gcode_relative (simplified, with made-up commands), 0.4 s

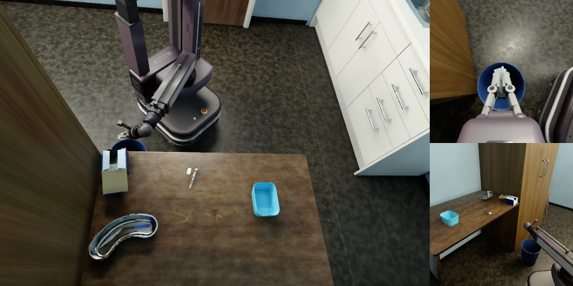R 113 -546 519, -64 -41 -65, -54 84 0, 2. Camera 857 -799 1818, -24 41 -88, 73 68 12

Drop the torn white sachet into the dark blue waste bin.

G91 G1 X-0.3 Y-0.1 Z-40.1 A0.0 B0.0 C0.0 S4.3
